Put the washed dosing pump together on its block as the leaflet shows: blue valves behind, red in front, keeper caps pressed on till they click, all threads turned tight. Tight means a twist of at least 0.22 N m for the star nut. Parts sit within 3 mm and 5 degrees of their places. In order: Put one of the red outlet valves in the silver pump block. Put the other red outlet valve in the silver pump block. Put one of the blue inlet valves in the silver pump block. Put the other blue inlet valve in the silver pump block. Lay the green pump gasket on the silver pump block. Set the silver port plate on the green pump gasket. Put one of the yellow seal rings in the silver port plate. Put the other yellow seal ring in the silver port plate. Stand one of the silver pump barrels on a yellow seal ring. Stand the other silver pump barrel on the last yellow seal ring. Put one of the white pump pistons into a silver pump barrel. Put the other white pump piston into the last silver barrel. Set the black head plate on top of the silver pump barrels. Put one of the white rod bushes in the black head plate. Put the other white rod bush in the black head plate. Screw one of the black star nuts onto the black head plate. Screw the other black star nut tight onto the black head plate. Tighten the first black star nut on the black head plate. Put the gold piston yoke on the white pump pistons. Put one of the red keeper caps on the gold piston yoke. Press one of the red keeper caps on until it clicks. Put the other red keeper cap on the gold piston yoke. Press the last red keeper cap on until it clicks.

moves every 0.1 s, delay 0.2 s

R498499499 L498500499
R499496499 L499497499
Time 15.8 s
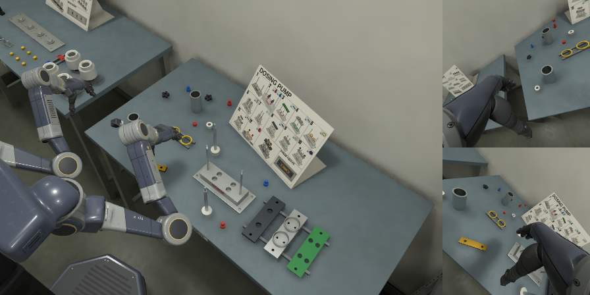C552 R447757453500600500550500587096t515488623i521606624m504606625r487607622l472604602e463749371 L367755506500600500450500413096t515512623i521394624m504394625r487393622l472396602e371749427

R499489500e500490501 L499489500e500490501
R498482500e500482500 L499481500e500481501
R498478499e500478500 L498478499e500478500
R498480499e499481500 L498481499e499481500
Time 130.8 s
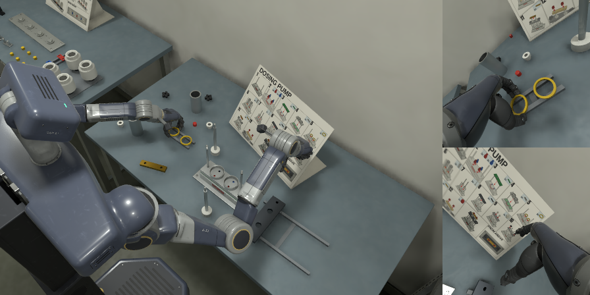C552 R561764444499600499568501573096t515488623i524604625m506606625r490540566l479539559e506744365 L449807514500600500432500427044t515485624i523426625m506426625r490459563l479460556e353744481

hold
Lm500505499r500499497l500499498
hold
hold
Lr499499498l500499499
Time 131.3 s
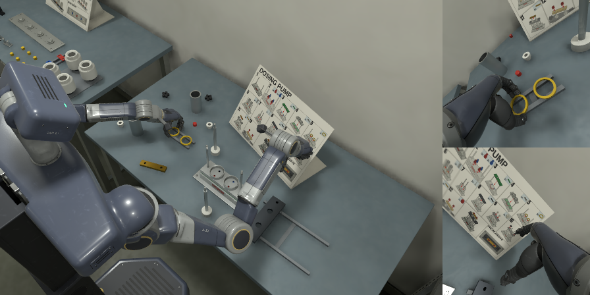C552 R561764444499600499568501573096t515488623i524604625m506606625r490540566l479539559e506744365 L449807514500600500432500427044t515485624i524427626m506426625r490459558l479460553e353744481

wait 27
Rt500509502i500496501m500496500 L499491499e501493505
Rt500517502i500488501m500488500 L499481499t502491500i499505499r500499499
Rt500515501i500490500 L499469500499502500500
Rt500510500i500494499m500489500 L499458500499503500500
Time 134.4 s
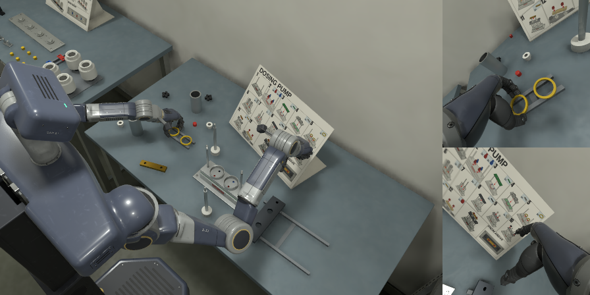C552 R561764444499600499568501573096t515488623i524604625m506606625r490540566l479539559e506744365 L449806514500600500432500427044t515485624i524427626m506426625r490458556l478459551e353743482

Rt500502500i500493499m500490500 L500450500500504500500e495475514
Rt500504500i500497500m500495500 L500446499500505500500e497471515
Ri500497500m500495500 L499445499500505500500t499490499e498470514
Rm500498500 L500446498500505500500e500472512
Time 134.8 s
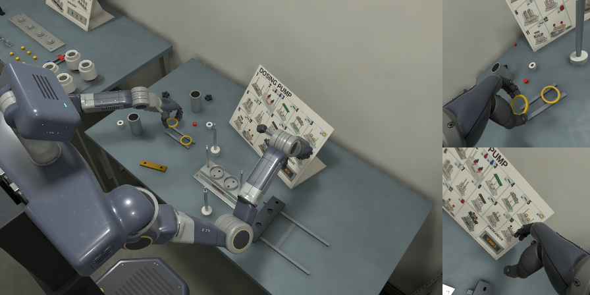C552 R561764444499600499568501573070t515505625i523590626m506590626r490540566l479539559e506744365 L449788514500600500429500430044t516486625i523427625m506427625r490457556l478459551e351735486

Rt501515499i500492500m500491499r500500498l500500498 L504449493500505500500e506472512
Rt500502500i500499500m500498500r500500499l501500500 L510453487500505500500
Rt500497500i500500499m500501500r500500501l500500501 L518465477499505500500
R500499499i500502500r500500501 L525477468499506500500
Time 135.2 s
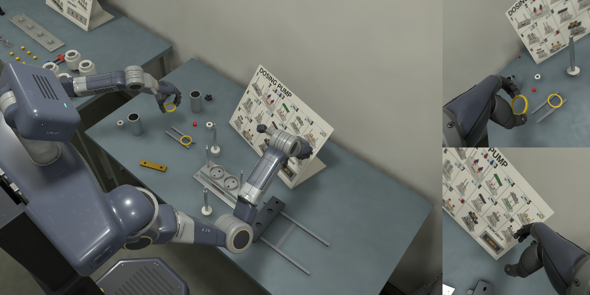C552 R561764444499600499568501573059t515511625i523586626m506584625r490540566l479539559e506744365 L449765513501600500424500435044t515486625i523427625m506426625r490457556l478459551e350722492

L530488462500506500500e532490508
L533496458500505500500
L533500457500504500500
L533500457500504500500
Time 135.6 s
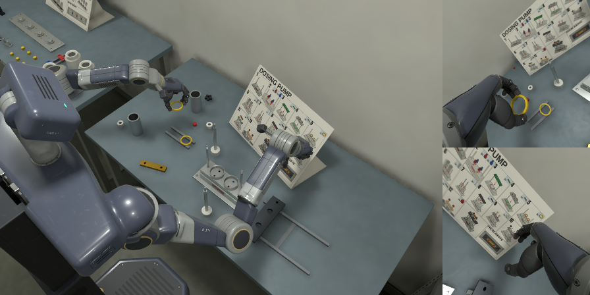C552 R562764444499600499568501573061t515509625i523586626m506585625r490540566l478539560e506744365 L460754500501600500419500442044t515486625i523427625m506426625r490457556l478459551e360716496

L533501457500505500500e544496498
L533501457500505500500e545495495
L533500458500504500500e545497492
L533501458500504499500e544498489
